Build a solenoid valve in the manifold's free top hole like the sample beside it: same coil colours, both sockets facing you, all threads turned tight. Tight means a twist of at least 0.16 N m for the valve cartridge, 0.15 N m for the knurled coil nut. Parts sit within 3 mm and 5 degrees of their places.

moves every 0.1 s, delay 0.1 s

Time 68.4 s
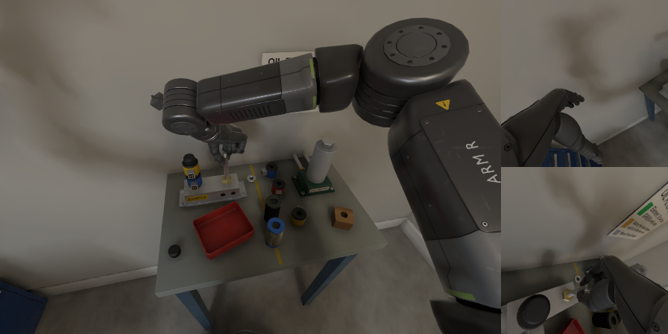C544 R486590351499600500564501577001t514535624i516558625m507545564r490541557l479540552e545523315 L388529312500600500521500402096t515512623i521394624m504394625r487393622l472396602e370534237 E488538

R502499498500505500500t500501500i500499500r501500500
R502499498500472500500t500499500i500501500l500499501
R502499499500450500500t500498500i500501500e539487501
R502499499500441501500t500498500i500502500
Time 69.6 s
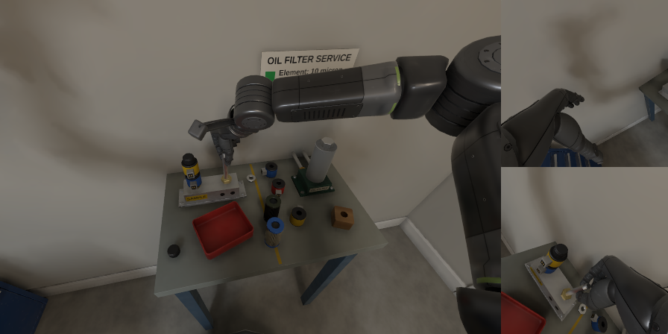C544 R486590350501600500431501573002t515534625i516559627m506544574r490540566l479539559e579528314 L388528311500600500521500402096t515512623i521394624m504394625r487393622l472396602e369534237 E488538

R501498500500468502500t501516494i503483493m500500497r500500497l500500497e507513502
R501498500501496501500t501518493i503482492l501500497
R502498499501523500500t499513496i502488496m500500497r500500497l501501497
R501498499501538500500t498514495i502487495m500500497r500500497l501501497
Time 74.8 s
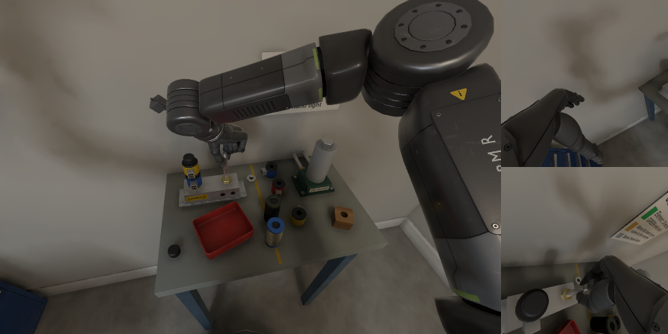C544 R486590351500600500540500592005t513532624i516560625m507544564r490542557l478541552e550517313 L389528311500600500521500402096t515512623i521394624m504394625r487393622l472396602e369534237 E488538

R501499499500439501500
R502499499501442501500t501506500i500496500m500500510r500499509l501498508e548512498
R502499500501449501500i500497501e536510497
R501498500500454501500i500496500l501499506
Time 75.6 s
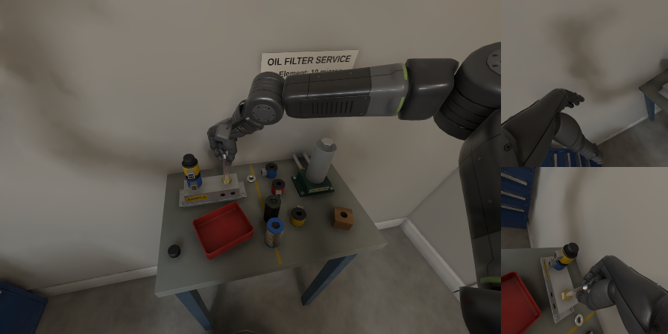C544 R486590350500600500416500554002t515534625i516559625m507544574r490540566l479539559e580528313 L388529312500600500521500402096t515512623i521394624m504394625r487393622l472396602e369534237 E488538

R501499500500528500500m500500497r500500497l501500497
R501498499500541499500m500500497r500500497l501501497
R501499500500544500500t500516494m500500497r500500497l501500497
R502499500500547500500t501509497i501492497m500500497r500500497l500500498
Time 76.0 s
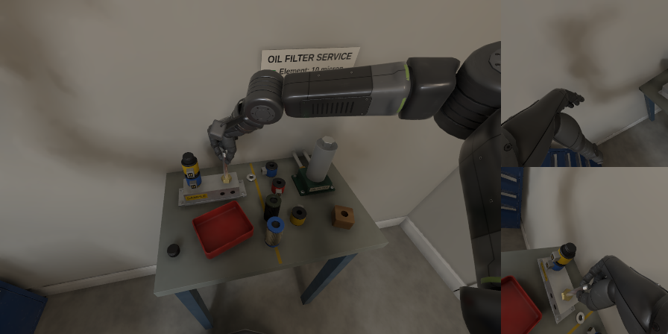C545 R486590350500600499429500571000t514536624i516557625m507544571r490540562l479539556e578525313 L388528311500600500521500402096t515512623i521394624m504394625r487393622l472396602e369534237 E488538

R502499500500554500500t502508498i500494498m500500497r500500497l500500498
R502499500500560500500t503508498m500500497l500501498e448483501
R502499500501562499500m500500497r500501498
R502498499501562499500i501494498m500500497l500501499
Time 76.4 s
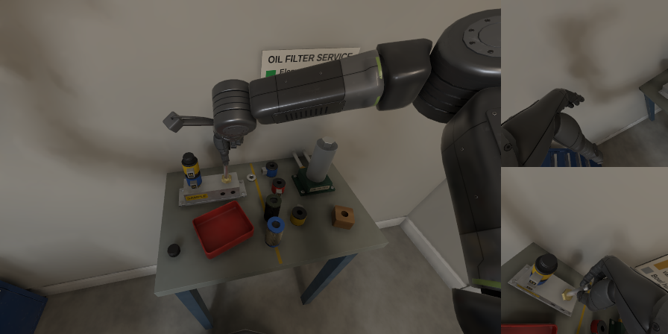C545 R486590350499600499491501600001t513535624i516558625m507544567r490540559l479540553e564519313 L388528311500600500521500402096t515512623i521394624m504394625r487393622l472396602e369534237 E488538

R502499499500562500500e443505499
R502499499500559500500r499501499l500501499
R502499499500554500500
R502498498500541500500
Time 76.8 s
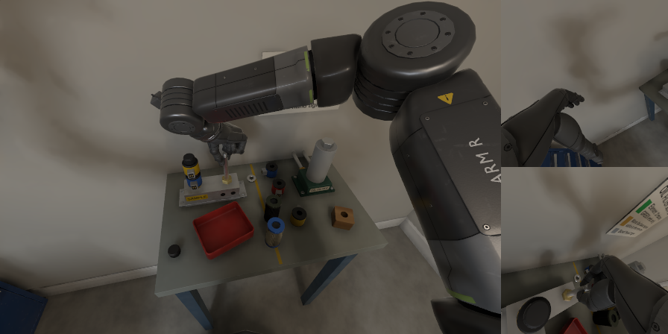C545 R486590351499600500573500568001t514535624i516558625m507544564r490542557l479541552e540521313 L388529311500600500521500402096t515512623i521394624m504394625r487393622l472396602e370534237 E488538

R501498498500522500500
hold
Rt503510497i501492498m500501499r500501499
R502499498500500500500t503511496i501490497
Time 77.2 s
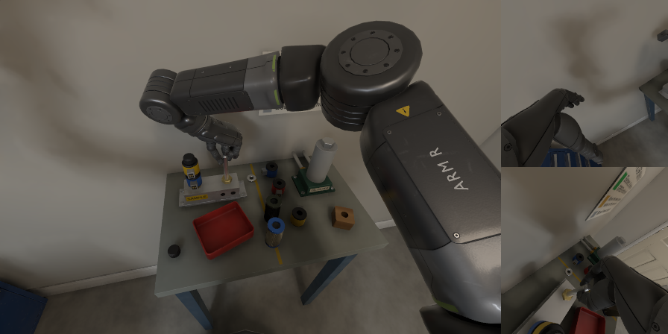C545 R486590350500600500590500545001t514535624i516558625m507544564r490542557l478541552e536523313 L389528311500600500521500402096t515512623i521394624m504394625r487393622l472396602e370534237 E488538

Rt503513496i502488496
R501499499t502515495i502486495
Rt502516494i502485494
Rt502517494i502484494
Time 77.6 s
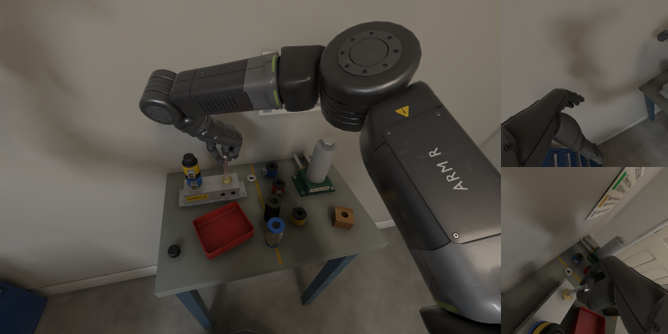C545 R486590350500600500590500544001t515536624i516558625m507545563r490543556l478541551e535524313 L388528311500600500521500402096t515512623i521394624m504394625r487393622l472396602e370534237 E488538

R501498499500497500500t502513495i502487495
R501498499500484500500t501505499i501495499e509492499
R502499499500467500500t500499500i500501500
R502499499500451500500t500499500i500501500
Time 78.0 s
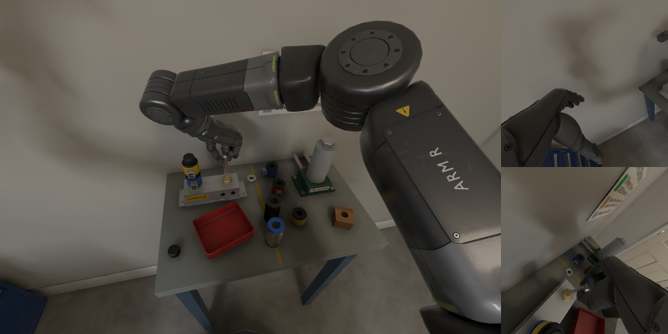C544 R486590350500600500583500555002t515535624i516559626m507545563r490543556l478541551e539521313 L388529311500600500521500402096t515512623i521394624m504394625r487393622l472396602e370534237 E488538

R502499499500443500500t499498500i500502500e546489502
R501499499500440501500t499498500i500502500
R501499499500438501500e556499500
R501499499500438500500
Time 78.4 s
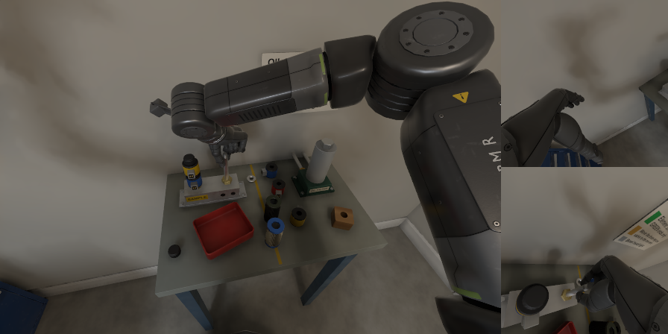C544 R486591351500600500523500597005t515532624i516561626m507545563r490543556l478541551e559519314 L388529312500600500521500402096t515512623i521394624m504394625r487393622l472396602e369534237 E488538

R501499499500439500500t501503500i500497500m499498511r500498510l500498508e553511498
R501498500500445501500t500506500i500495500e542511497
R501499500500452501500i500494500
R501499500500456501500t500501499i500497499e523516500
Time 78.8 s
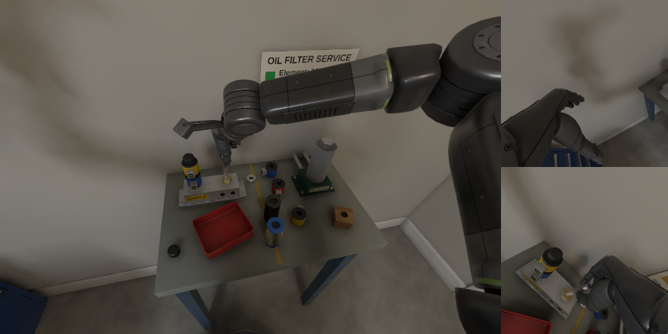C544 R486590350501600500454501589002t515534625i516560626m506543571r490540564l478539557e572521313 L388528311500600500521500402096t515512623i521394624m504394625r487393622l472396602e369534237 E488538

R501499500500458501500t501507497i502491497m500500499r500500499l501500500
R501499501500461501500t501514495i503485494m500500497r500500497l501500497e514533506
R502499501500485501500t501518494i503483493
R502499500500514501500m500500497r500500497
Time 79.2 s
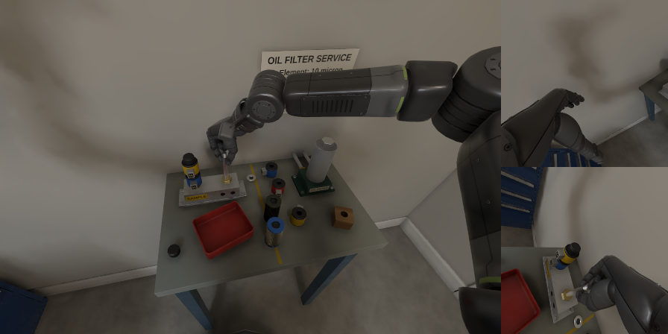C544 R486590350500600500413500549001t516535624i516557625m506543573r490541565l479539559e580530314 L388528311500600500521500402096t515512623i521394624m504394625r487393622l472396602e369534237 E488538

R502499499500536500500m500500497r500500497l501501498
R501499500500544500500m500500497l501501498
R502499501500546500500m500500497r500500497l500500498
R502499501500551500500m500500497l500500498
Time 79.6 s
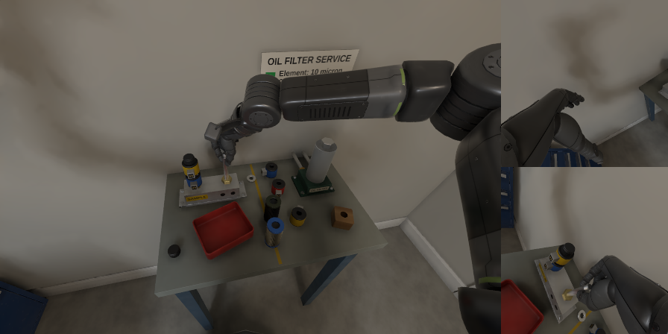C544 R486591350500600499434500575000t514536624i516557625m506544569r490540561l479540555e578526313 L388529311500600500521500402096t515512623i521394624m504394625r487393622l472396602e369534237 E488538

R502499500500557500500t503517494m500500497r500501497l500500498e453484502
R502499500500561499500
R502498500500562499500m500500497r500501497l500501498e442492500
R502498499500561499500
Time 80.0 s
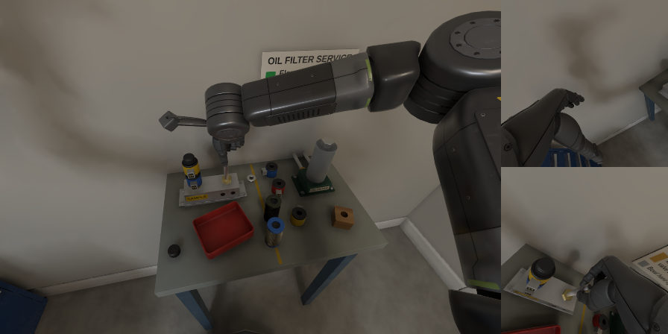C544 R486590350499600499502501600000t514535624i516557625m506544566r490541558l479540553e562520314 L388529311500600500521500402096t515512623i521394624m504394625r487393622l472396602e369534237 E488538

R502498499501561499500e444506498
R502499499501557500500m500501498r500501499l500501499
R502498498500547500500t503514495i502488495m500501499
R502498498500516500500t501505499i500495499e486503498
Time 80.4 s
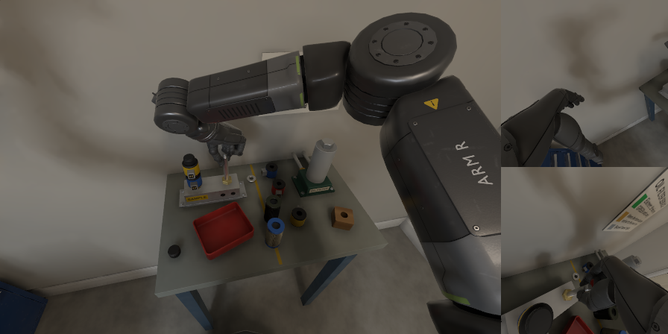C544 R486591351500600500574500568000t514535624i516557625m506544563r490542556l478541551e541522314 L388529312500600500521500402096t515512623i521394624m504394625r487393622l472396602e370534237 E488538

R502498498500481500500t500499500i500501500m500499501r500499500l500499501
R502498498500454500500t500498500
R502499499500442500500t500498500i500501500e546489502
R502499499500438500500t500498500i500501500
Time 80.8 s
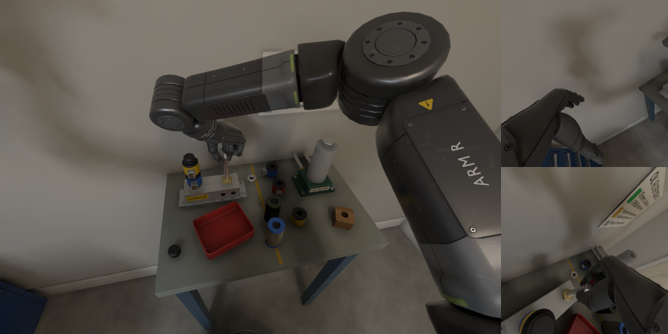C544 R486590350500600500568500573003t515534624i516559626m506544564r490541556l478541551e544521313 L389528311500600500521500402096t515512623i521394624m504394625r487393622l472396602e370534237 E488538

R501499499500438500500i500502500
R500499499500438501500t500499500e556506499
R500499499500439501500t501503500i500497500m500500511r500499510l501498508
R501498499501443501500t500506500i500495500e546514497
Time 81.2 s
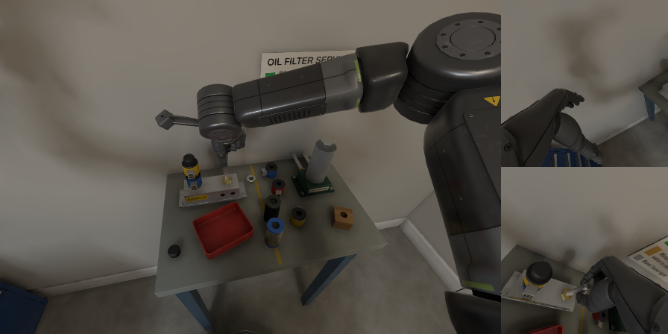C544 R486591351500600499482501598005t515532624i516561626m506544564r490541557l478541552e569522314 L388529312500600500521500402096t515512623i521394624m504394625r487393622l472396602e369534237 E488538

R502499499501449501500i500494500e533512497
R501498499501454501500t500502499i500497499
R501498500500457501500t500507497i501490496m500500499r500500499l500501499
R501499500500461501500t501514495i503484494m500500497r500500497l501500497
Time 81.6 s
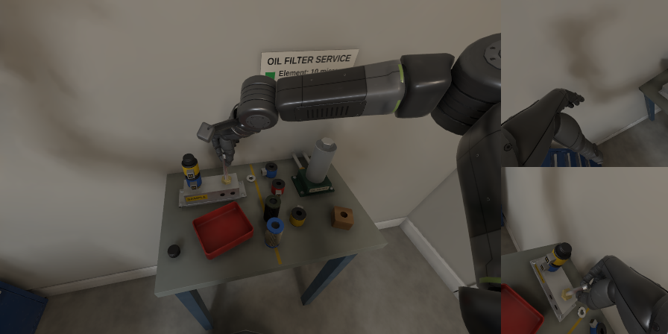C544 R486591350501600500429501571002t515534625i516559627m506544575r490540566l479539560e577525313 L388529311500600500521500402096t515512623i521394624m504394625r487393622l472396602e369534237 E488538

R501498500500485501500t501517494i503482493
R501498499501514501500m500500497r500500497l501501497
R501498499500536500500t500517494m500500497r500500497l501500497e492485498
R501498499500543500500t500517494m500500497
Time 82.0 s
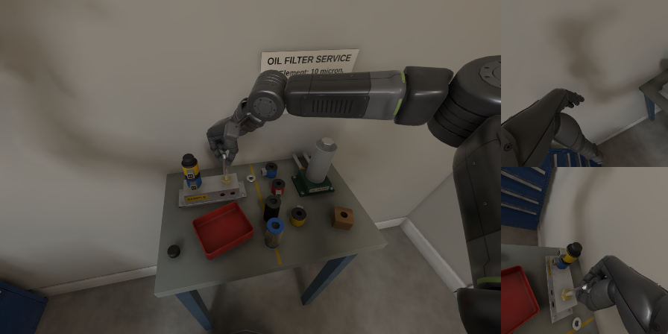C544 R486591350500600500415500553001t516535624i516557625m506544572r490540563l479539557e580529313 L388529311500600500521500402096t515512623i521394624m504394625r487393622l472396602e369534236 E488538

R501498500500546500500m500500497r500500497l500500498
R502498500501551500500
R502498500500557500500t504517494m500500497r500500497l500500498e454483502
R502498500500561500500
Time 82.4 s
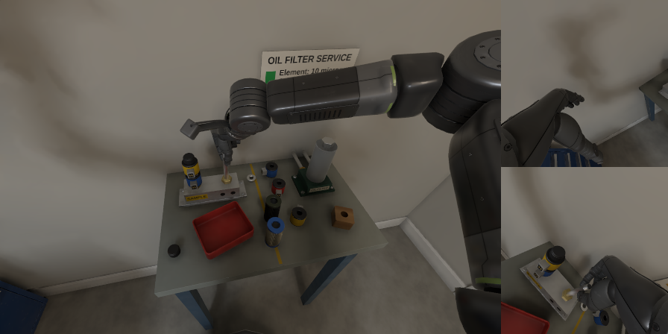C545 R486590350500600500471500596000t513535624i516557625m506544568r491540559l479540554e567522314 L388528311500600500521500402096t515512623i521394624m504394625r487393622l472396602e369534237 E488538

R502498500500562500500m500500497r499501498l500501498
R501498499501562500500e442499499
R501498499500561500500m500500497
R502498499500557499500m500501498r500501499l500501499
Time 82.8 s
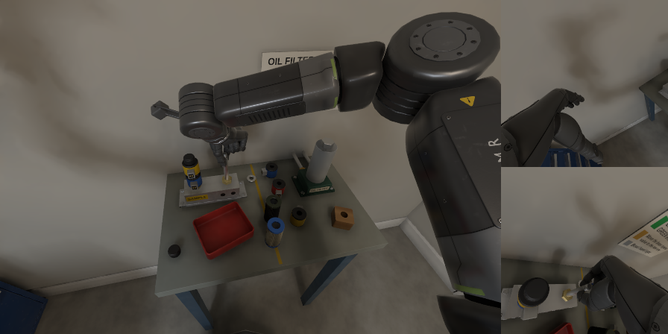C544 R486591351499600500542501591001t513535624i516557625m506544565r490540557l479540552e552521315 L388529311500600500521500402096t515512623i521394624m504394625r487393622l472396602e369534237 E488538

R502498498500549499500t504515495i502486495m500501498
R501498498500531499500t504509497i501491497r500501499l500501499e473508497
R501498498500513500500t504508498i501493498r500502499
Ri501491497
